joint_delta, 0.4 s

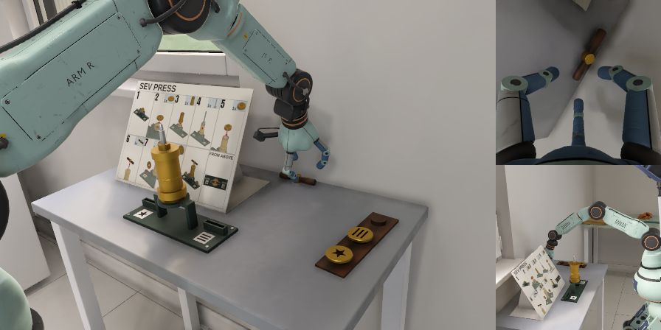R joints 10 50 70 18 30 -14, 699 -92 66, 41 7 -91, 90 -18 39, 65, tips 0 -40 146, 36 20 146, -35 21 147. Torso joints 269. Base. Camera -165 -443 470, 79 47 -39, 48 -88 -8

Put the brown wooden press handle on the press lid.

R480530452433519576474t500511500i489493499m512493499
